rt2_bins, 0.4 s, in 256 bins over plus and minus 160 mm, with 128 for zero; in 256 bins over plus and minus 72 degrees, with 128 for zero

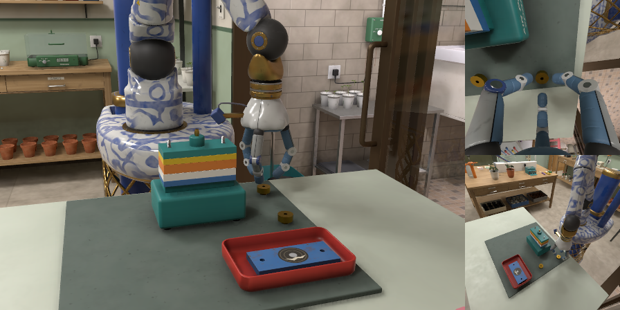R 394 161 54, 0 0 -100, -79 61 0, 37, tips 0 -27 147, 23 13 146, -23 13 147. Base. Camera 1204 -159 365, -91 29 -30, 30 95 1

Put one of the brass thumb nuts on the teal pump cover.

0 128 128 110 128 128 128 188 128 128 128 128 128 128 128 128 128 128 128 128
